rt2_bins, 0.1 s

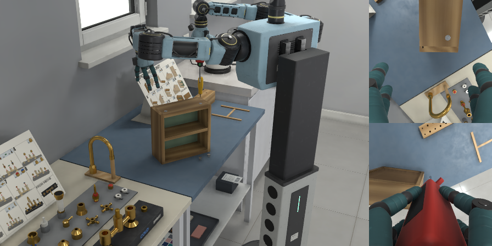R 490 33 1262, 0 0 -100, 2 -100 0, 21, tips 19 -19 130, 19 19 130, -19 16 130, -19 -16 130. L 445 357 1205, -2 -12 -99, -99 11 1, 112, tips 19 66 131, 19 -66 131, -19 -66 131, -19 65 132. Base. Camera -1127 1263 1869, 74 -52 -43, -58 -82 0

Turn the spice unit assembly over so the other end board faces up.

0 128 128 128 128 128 128 240 128 128 128 128 128 128 128 128 128 128 128 128 125 131 116 106 131 127 1 128 128 128 128 128 128 128 128 128 128 128 128 128 128 128
